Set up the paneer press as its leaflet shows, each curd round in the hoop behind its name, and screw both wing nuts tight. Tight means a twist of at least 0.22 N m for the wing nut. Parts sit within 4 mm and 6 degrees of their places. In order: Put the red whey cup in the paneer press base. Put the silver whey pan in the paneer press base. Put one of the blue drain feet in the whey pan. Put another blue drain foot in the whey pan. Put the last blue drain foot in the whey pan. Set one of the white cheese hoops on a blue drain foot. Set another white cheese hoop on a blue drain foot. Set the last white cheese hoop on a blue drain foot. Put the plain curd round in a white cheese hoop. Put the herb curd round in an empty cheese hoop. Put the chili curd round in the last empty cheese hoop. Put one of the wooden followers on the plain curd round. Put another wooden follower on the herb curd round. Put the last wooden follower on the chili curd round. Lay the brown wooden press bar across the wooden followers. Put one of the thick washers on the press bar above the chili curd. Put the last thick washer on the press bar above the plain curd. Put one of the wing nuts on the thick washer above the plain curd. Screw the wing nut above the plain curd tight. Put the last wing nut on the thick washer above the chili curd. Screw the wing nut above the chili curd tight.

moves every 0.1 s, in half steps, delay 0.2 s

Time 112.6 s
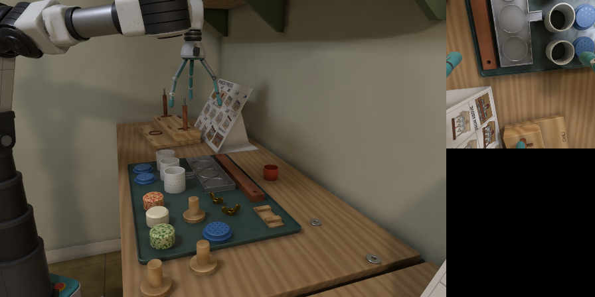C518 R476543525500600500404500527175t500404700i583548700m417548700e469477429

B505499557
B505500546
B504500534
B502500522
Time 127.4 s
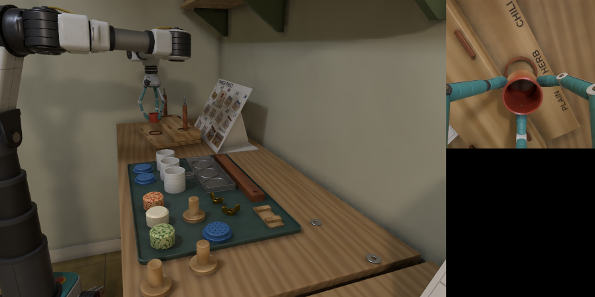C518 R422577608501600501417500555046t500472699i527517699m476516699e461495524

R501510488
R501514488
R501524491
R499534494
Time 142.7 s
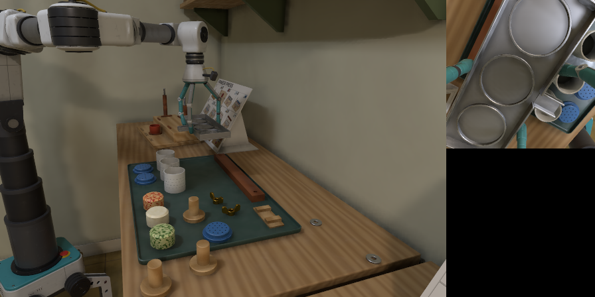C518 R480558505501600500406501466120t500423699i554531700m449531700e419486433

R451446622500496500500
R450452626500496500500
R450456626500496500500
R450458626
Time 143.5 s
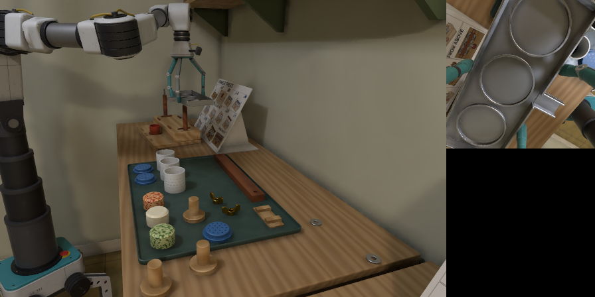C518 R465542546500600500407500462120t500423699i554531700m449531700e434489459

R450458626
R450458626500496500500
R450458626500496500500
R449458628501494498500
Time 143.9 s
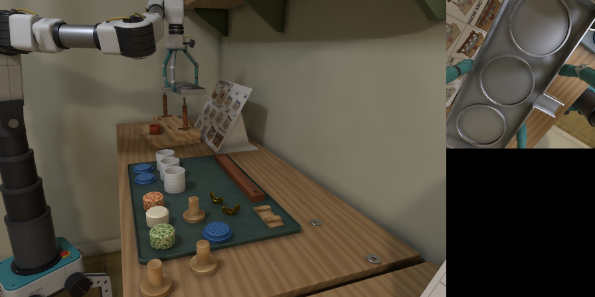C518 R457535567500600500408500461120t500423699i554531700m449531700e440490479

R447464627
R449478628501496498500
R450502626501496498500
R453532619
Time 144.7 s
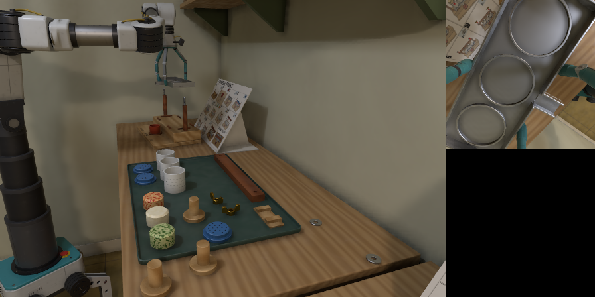C518 R441537609500600499410500456120t500423699i553531700m449531700e438488519

R492634521e497558508
R493634510
R495630504
R494612501
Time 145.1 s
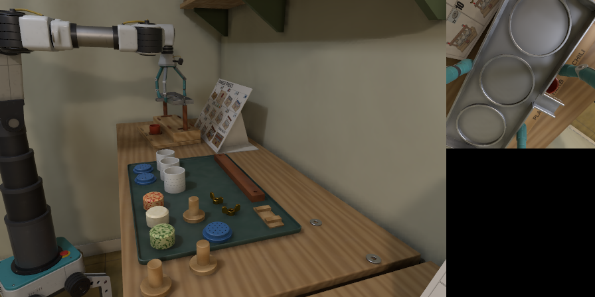C518 R439558615500600499410500456120t500423699i553531700m449531700e437490524

R496588499
R498554499
R497524498
hold
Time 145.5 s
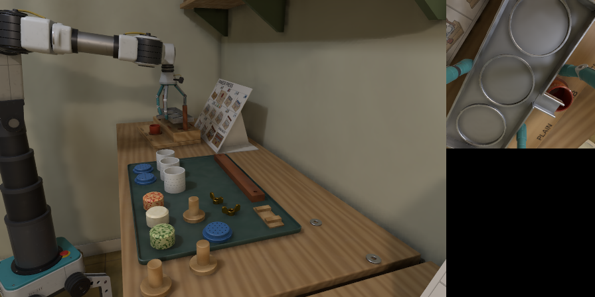C518 R439577616500600500410500456120t500423699i553531700m449531700e436500524

hold
hold
R495496497496500502500
R495498497493500507500
R497498498489500509500
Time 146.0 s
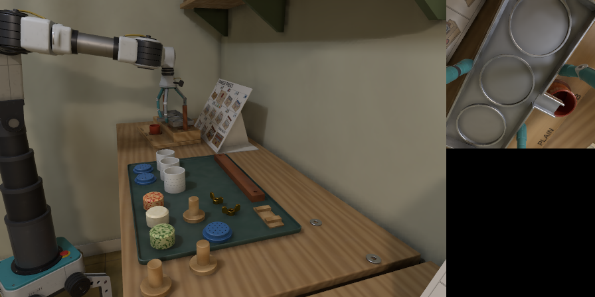C518 R439579616500600500410500456120t500423699i553531700m449531700e436501523

R499496502489500509500
R499496502
R496498502
R495498504
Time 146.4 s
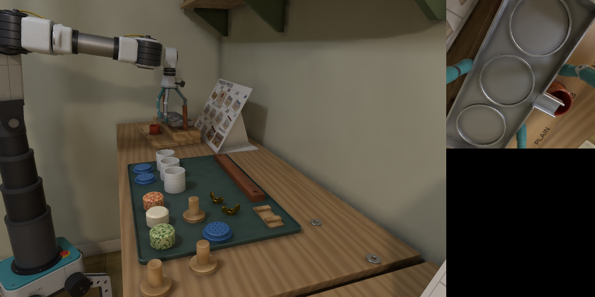C518 R439580615495600495410494456120t500423699i553531700m449531700e435501527

R494498505500500500500
R494498505502500501500
R496500502504500501500
R497500500506500502500
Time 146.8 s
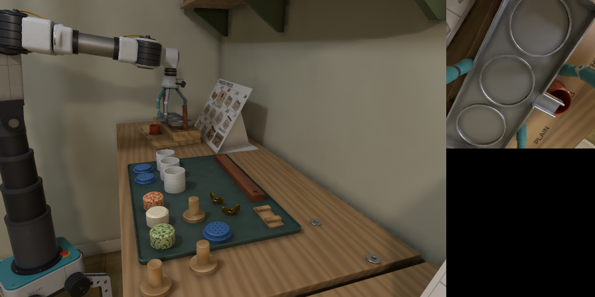C518 R438580615494600493411492456120t500423699i553531700m449531700e434502528

R502500501
R503500502
R503498502503500500500
R499498502502500497500
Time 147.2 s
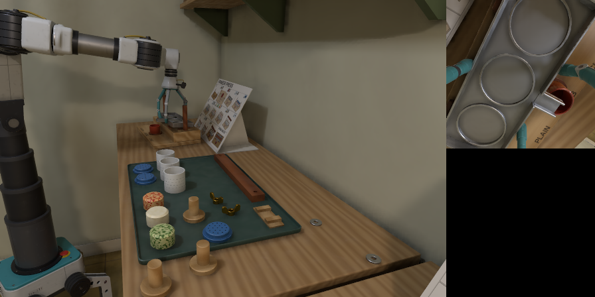C518 R438581615493600495411491456119t500423699i554531700m450531700e435502527

R496500499505500493500
R494502498504498491500
R492504497505498489500
R492504497504498491500
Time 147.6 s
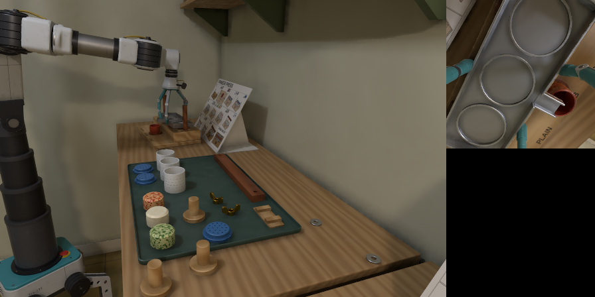C518 R439582616494600497410493456119t500423699i554532700m450531700e435503526

R494504498505500493500t500509502i500495500m502493500
Rt500503501i500498500m501498500
R496500499t500499500i501500500m499500500
Ri501501500m498501500
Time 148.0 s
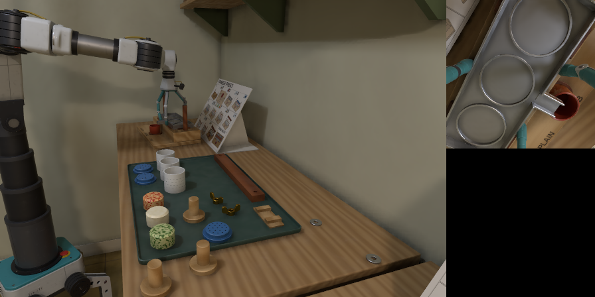C518 R439583616499600499410499456120t500423699i554532700m450531700e436503524

Rt500499500i502501500
Rt500498500i503501500m497501500
Rt500495500i507504500m493503500
Ri511506500m487506500
Rt500499501m487506500
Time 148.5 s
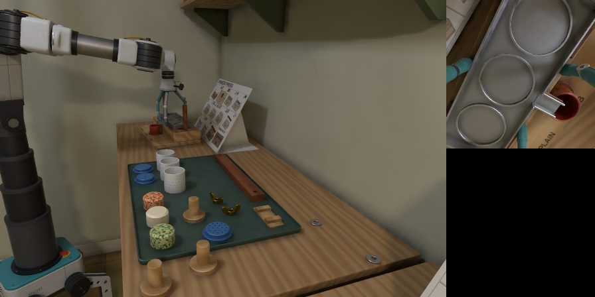C518 R438583616499600500410499456124t500420699i556533700m448533700e436504524

Rt500502500i505502499
Rt500504500m493502499
Rt500504500m493502499
Rt500504501m492502499
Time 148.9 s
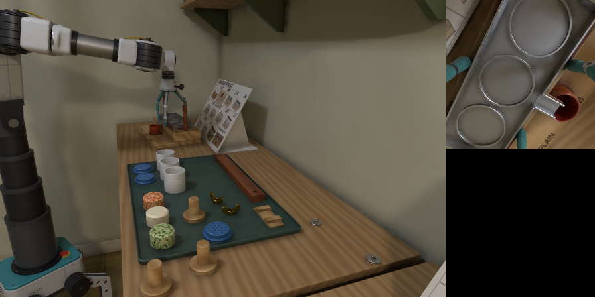C518 R439583615499600500410499456142t500417699i566539700m438538700e436504523

Rt500503500m491502498
Rt500502500m490502498
Rt500502500i501500500m490501498
Rm494499499
R497488500m498498500
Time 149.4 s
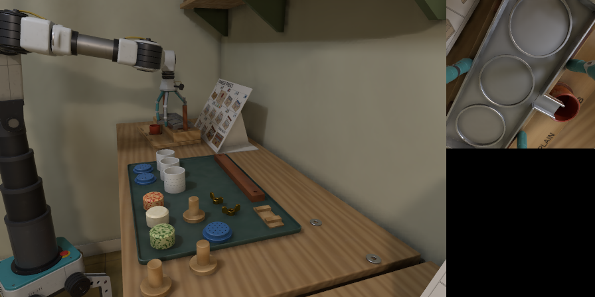C518 R439583615499600500410499455143t500421699i566538699m433541699e436504524

R497470498t500502501m500498500
R498440496t500503501m502498501e507468497
R500406490m505499501
R503382478t500502500m505500501
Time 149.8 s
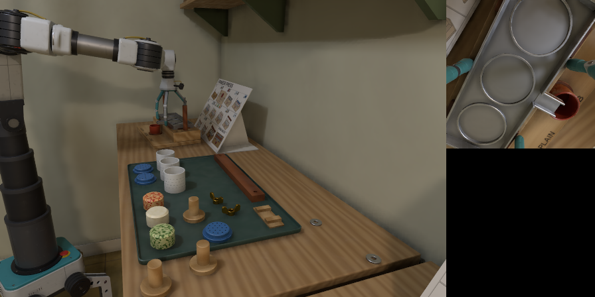C518 R439582616499600500410499456146t500422699i567538699m427539698e436503524

R512370462t500499499
R521378439t500504499i495497500m505498500
R531396414t500509500i490494500m509495500
R539426393t500513500i490494500m511494500e517466399
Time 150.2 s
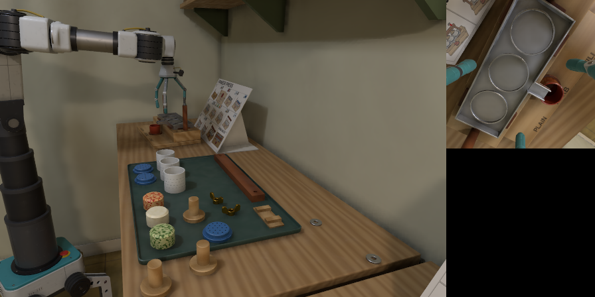C518 R440565613500600500410500456141t500424700i567538699m432539699e438495520

R547456379t500513500i489494500m511494500
R550484371t500512500i489494500m511494500
R549506368t500512500i489494500m511494500
R549520368t500512500i489494500m511494500
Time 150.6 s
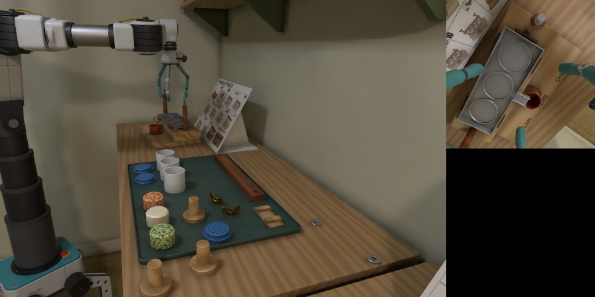C518 R446551597500600501410500456115t500437699i556532699m444533699e441488505

R551526369498500499500t500512500i490494500m511494500
R551526369t500512500i490494500m510494500e481504381
R548526370t500505500i496497500m509494500e476500385
R548526370t500504500i496498500m504497500e471496389
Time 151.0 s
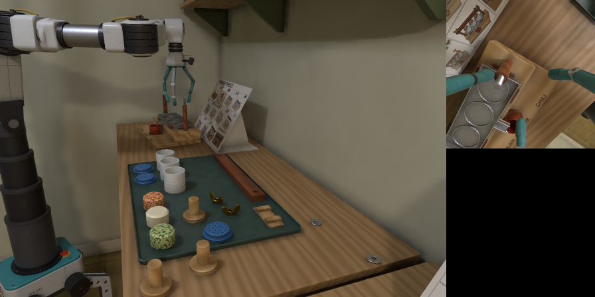C518 R456553574500600501410500456083t500453699i541524699m457525699e441490484

R549528368t500501500i499499500m501500500
R551528369t500506499i493496499m505497499
R551530369t500501500i498499500m502499500
R548532373t500503500i496498500m504497500
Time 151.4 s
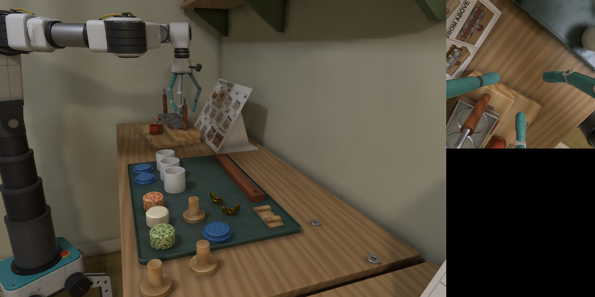C518 R465558552500600500410500456068t500460699i536520699m465520699e436489465

R547536374t500498501i501501501m499501501
R539536393
R529534420
R516524453
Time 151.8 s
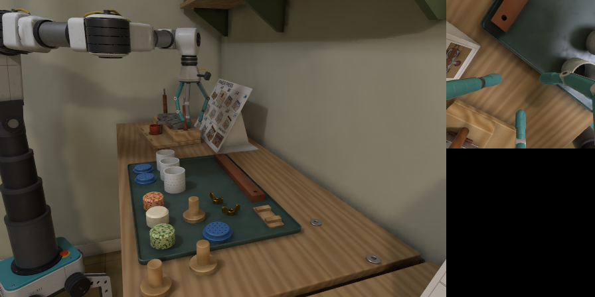C518 R474564531500600500410500456061t500463699i532518699m468518699e429489449

R506514477
hold
hold
hold
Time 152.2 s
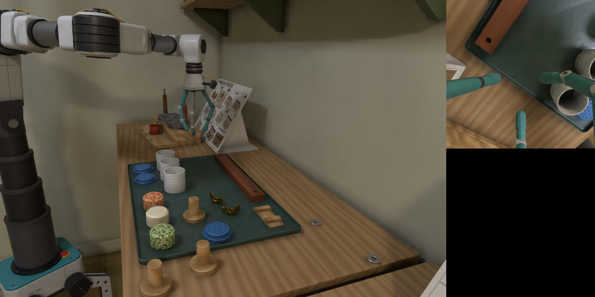C518 R478569520500600500410500456064t500462700i533519700m467519700e426489444

hold
B499496495
B496485482
B492471465
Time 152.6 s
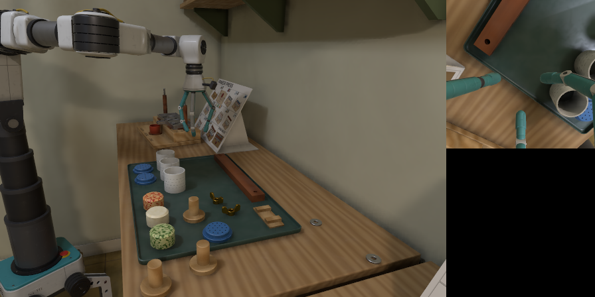C518 R478569519500600500410500456064t500462700i533519700m467519700e426489444

B488461454
B487459451
B489466458
B494480474
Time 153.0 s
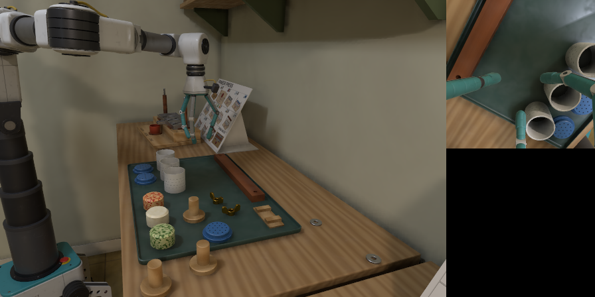C518 R483569490500600500406500466064t500462700i533519700m467519700e424489423

hold
hold
hold
hold
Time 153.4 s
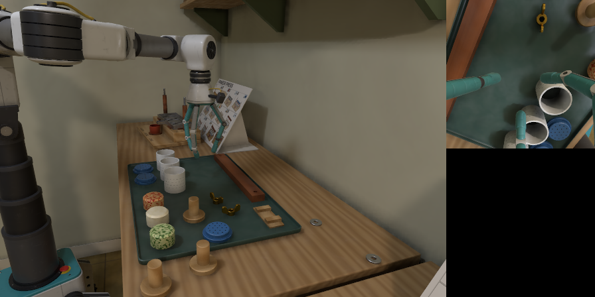C518 R486571469499600501404500472064t500462700i533519700m467519700e421489405

R500500493
hold
hold
hold
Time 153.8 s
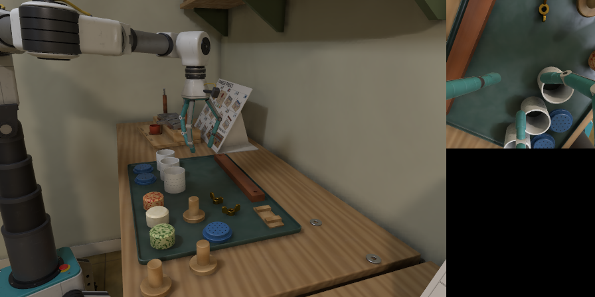C518 R484569473500600500404500472064t500462700i533519700m467519700e420489406

hold
hold
R499498487500504500500 B500500500
R503502468500510500500
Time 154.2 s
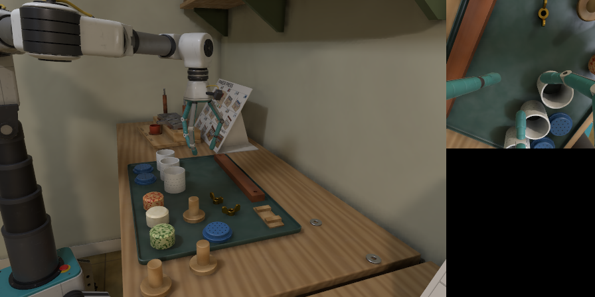C518 R485570471500600500404500472064t500462700i533519700m467519700e420489405

R512510435500520500500
R516514408500528500500
R521518387500534500500
R523520377500536500500
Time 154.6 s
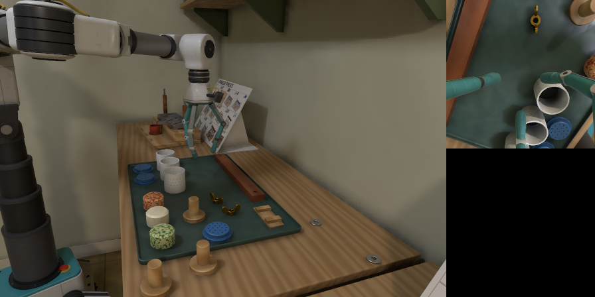C518 R486571465500600500402500479064t500462700i533519700m467519700e419489403

R524520372498538499500
R524520372500538497500
R524522372498538499500
R524522372498538499500
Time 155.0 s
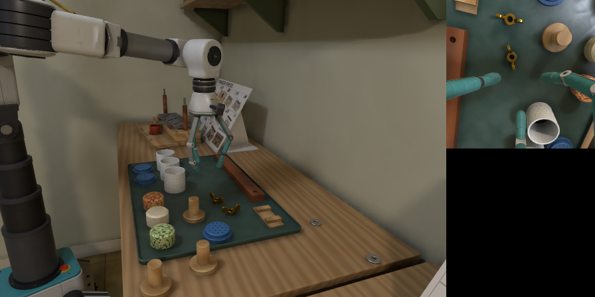C518 R491575444499600500400499500064t500462700i533519700m467519700e413487398

R523526374500538500500
R525528375500538497500
R521536380500536497500
R520542392498532499500
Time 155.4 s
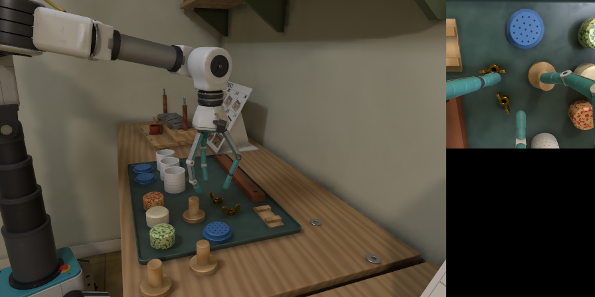C518 R496579422499600500402499522064t500462700i533519700m467519700e409486395

R514542422498522499500
R508538454498514499500
R501524481
hold
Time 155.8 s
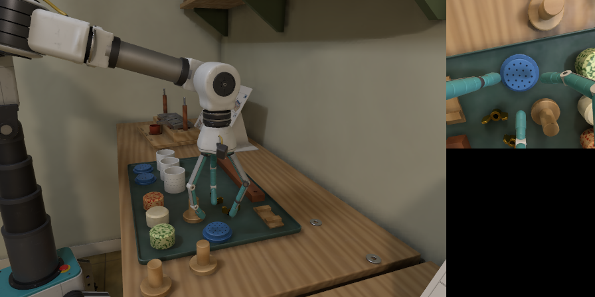C518 R500587405500600500408499538064t500462700i533519700m467519700e410487396

hold
hold
hold
R497502500
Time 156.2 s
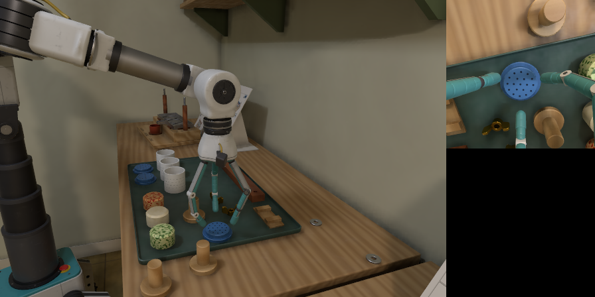C518 R500589404500600500408500540064t500462700i533519700m467519700e411487396

R497510500
R496520502
R496528502
R496528502
R497522500
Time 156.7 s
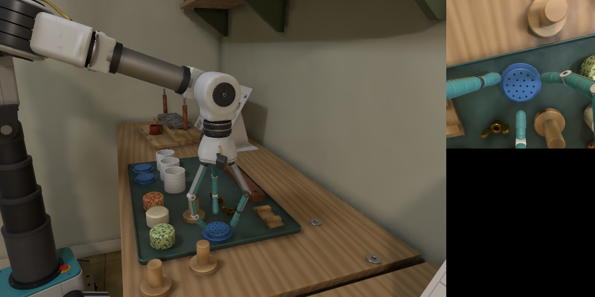C518 R500591404500600500408500540064t500462700i533519700m467519700e411488397

R497514500
R497508500t500503500i497498500m503498500
R496504502t500506500i495497500m505497500
R496502502
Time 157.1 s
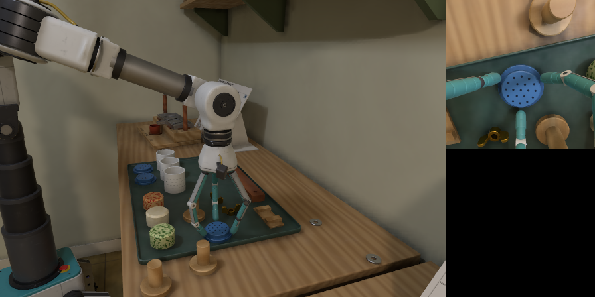C518 R500596404500600500408500540064t500462700i533519700m467519700e413489398

Rt500506500i495497500m505497500
Rt500502499i498499499m502499499
Rt500507498i491495498m508495498
Rt500512497i484491496m515491496
Rt500514497i482489495m518489495
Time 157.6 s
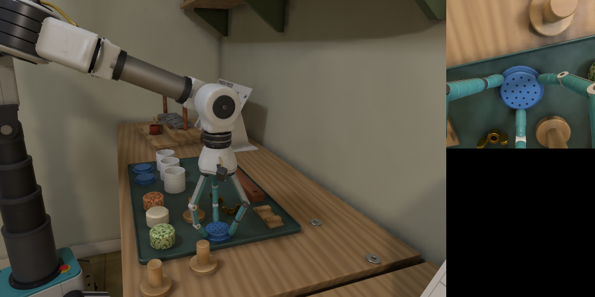C518 R500597404500600500408500540055t500467700i529517700m471517700e413489398

Rt500507499i490494498m510494498
Rt500508499i489494498m510494498
Rt500510498i488493497m512493497
R497490500t500512497i487492497m513492497
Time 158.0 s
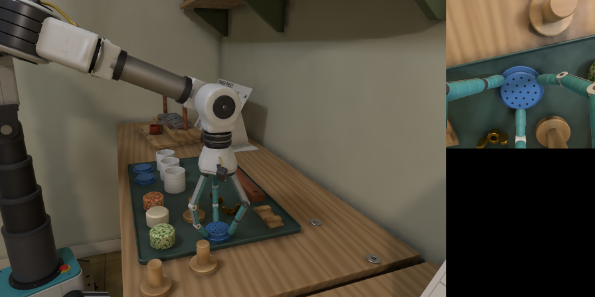C518 R500597404500600500408500540052t500468699i528516699m472516699e413489398

R496474502t500513497i485491496m515492496
R493442507t500513497i484490496m516490496
R486408520t500514497i482489495m518489495
R478386541
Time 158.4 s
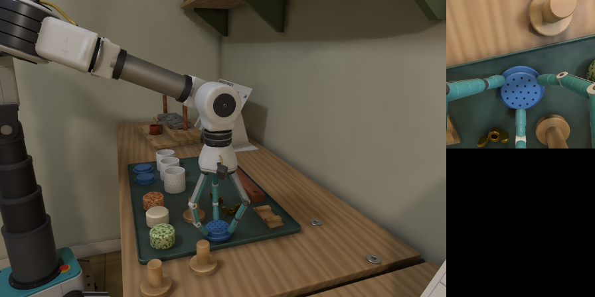C518 R500595404500600500408500540051t500468699i528516699m472516699e413489398

R469388568e475490480
R460404592e478496482
R451426610
R446446621
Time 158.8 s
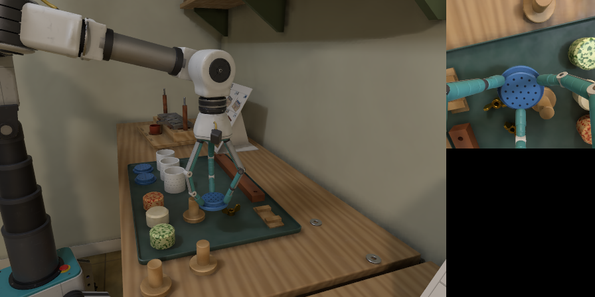C518 R497578412501600500408501540051t500469699i528516699m472516699e407485393

R443466629
R441480632
R441488635
R441490635
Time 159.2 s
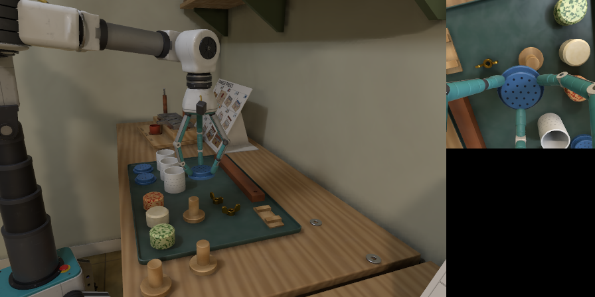C518 R488569432501600499408501540051t500469699i528516699m472516699e405485392

R441492635
R441492635
R441492635
R441494635
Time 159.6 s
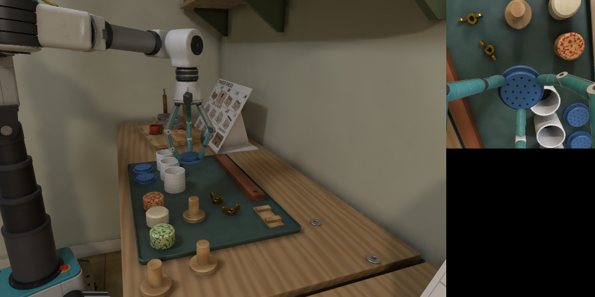C518 R479568455501600499408501540051t500469699i528516699m472516699e408486394

R441492635
R441494635e555516551
R441492635e559514562
R441494635e559512566
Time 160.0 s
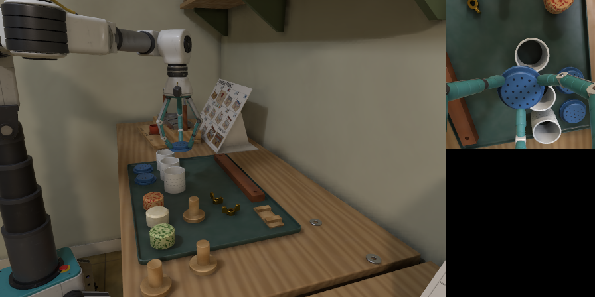C518 R469567477501600499408501540051t500469699i528516699m472516699e416489401

R441498632502500501500e558512573
R441506632e558516580
R442518630e557522589
R445538623
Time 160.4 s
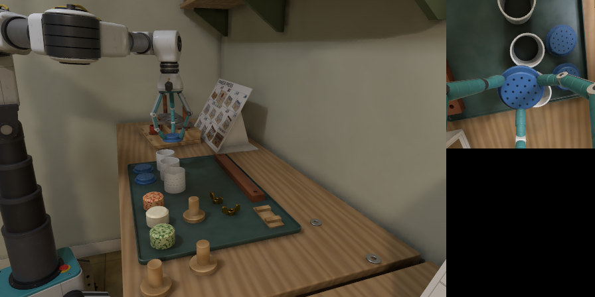C518 R460567500500600500408500540051t500469699i528516699m472516699e426491412

R453564609
R463574579
R476570547
R488548521
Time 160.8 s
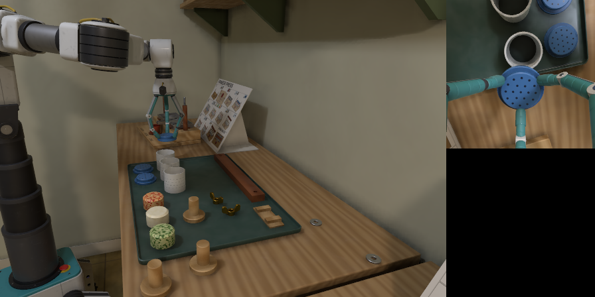C518 R451575520500600499408500540051t500469699i528516699m472516699e436496428

R493526507
R496508502
hold
hold
